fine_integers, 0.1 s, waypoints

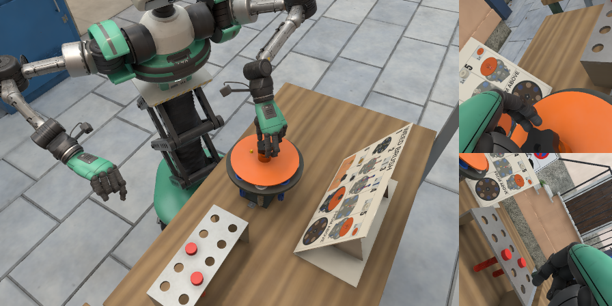R 475 -397 252, 48 -8 -87, 68 66 32, 27, tips 15 18 124, 15 76 125, 7 44 74, -10 40 66, -21 39 60. L 542 45 224, -1 -1 -100, -98 22 1, 56, tips 15 -12 124, 23 -82 125, 7 -83 126, -10 -41 65, -22 -39 59. Base. Camera 1066 -374 966, -57 32 -76, 54 84 -5
47469,-39701,25227,11085,24012,1890,2665,1526,1799,12423,1518,7554,12519,665,4374,7374,-965,4013,6595,-2097,3872,6001,54186,4459,22413,19528,-24391,29,5551,1537,-1156,12417,2334,-8164,12536,681,-8250,12574,-971,-4102,6485,-2162,-3943,5887,0,0,0

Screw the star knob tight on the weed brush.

47492,-39746,25210,11121,24099,1896,2781,1513,1781,12424,1516,7605,12516,667,4352,7323,-971,4009,6584,-2074,3865,6006,54248,4437,22375,27911,-14056,-38,5588,1515,-1084,12418,2429,-8159,12537,678,-8283,12593,-974,-4129,6474,-2074,-3946,5934,-3,52,-4
